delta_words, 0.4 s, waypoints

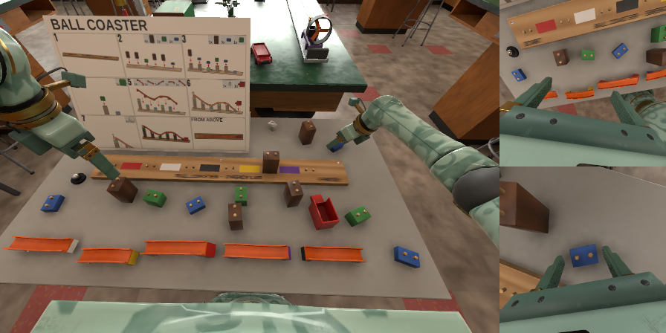R 334 525 495, -19 93 32, 86 0 51, 72. L -327 311 236, 0 100 0, 89 0 -45, 110. Base. Head 1 54. Camera 1319, 0 81 59, 100 0 0

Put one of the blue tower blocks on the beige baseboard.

R down 16 away 1 tipaway 0 L right 0
